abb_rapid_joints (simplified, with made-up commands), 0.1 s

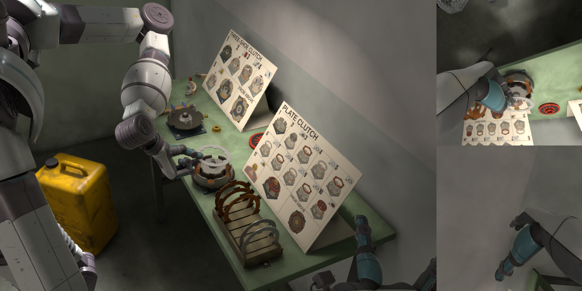R joints 22 34 32 95 79 -52 62, 700 -599 1232, 66 74 11, 74 -62 -24, 119, tips 21 -14 152, 30 130 154, 6 130 155. L joints 85 29 -116 133 21 -93 -42, 487 55 954, 93 26 -24, 16 30 94, 0, tips 21 -50 152, 26 -64 154, 9 -56 79. Torso joints 561. Camera 264 -1004 1827, 21 77 -61, 96 -26 0
T_ROB_R: MoveAbsJ [21.6,34.1,31.5,94.7,78.7,-52.3,61.9], v10, fine, tool0;
T_ROB_R: g_MoveTo 119.0;
T_ROB_R: Set_thumb [21.3,-13.6,151.9];
T_ROB_R: Set_index [29.9,129.6,153.6];
T_ROB_R: Set_middle [5.8,130.3,154.5];
T_ROB_L: MoveAbsJ [84.6,29.3,-116.5,132.7,20.6,-93.4,-41.7], v10, fine, tool0;
T_ROB_L: g_MoveTo 0.0;
T_ROB_L: Set_thumb [21.3,-49.9,151.8];
T_ROB_L: Set_index [25.6,-64.4,154.4];
T_ROB_L: Set_middle [8.6,-55.7,78.8];
Set_torso [560.7];

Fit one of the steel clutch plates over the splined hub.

T_ROB_R: MoveAbsJ [21.6,34.1,31.5,94.8,78.6,-52.3,61.9], v10, fine, tool0;
T_ROB_R: Set_thumb [21.2,-13.5,151.9];
T_ROB_L: MoveAbsJ [84.0,30.0,-116.3,132.4,20.3,-91.5,-41.5], v30, fine, tool0;
T_ROB_L: Set_thumb [28.0,-80.8,136.9];
T_ROB_L: Set_index [31.2,-32.9,138.0];
T_ROB_L: Set_middle [8.6,-55.8,78.8];
